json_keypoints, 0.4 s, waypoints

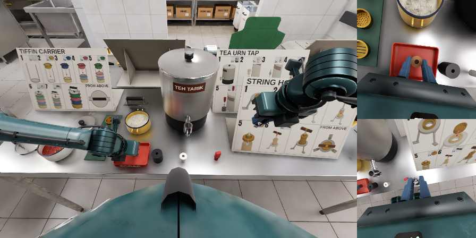R 392 -233 241, 38 0 -92, -1 -100 0, 16. L 409 183 47, 43 -6 -90, -12 -99 0, 28. Base. Head 0 48. Camera 108 0 560, 67 0 -74, 0 -100 0
{"right": {"points": [345.8, -232.5, 352.2, 391.9, -214.8, 241.4, 391.6, -250.5, 241.3]}, "left": {"points": [358.1, 189.9, 155.4, 406.4, 159.6, 47.1, 412.1, 206.8, 46.9]}, "base": [0.0, 0.0, 0.000], "head": [0.000, 0.838]}

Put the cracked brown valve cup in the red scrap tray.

{"right": {"points": [345.9, -232.6, 352.0, 391.9, -218.0, 241.2, 391.7, -247.4, 241.1]}, "left": {"points": [357.9, 188.8, 154.7, 405.3, 150.7, 46.1, 412.5, 215.9, 46.2]}, "base": [-0.1, -0.2, 0.000], "head": [0.001, 0.837]}
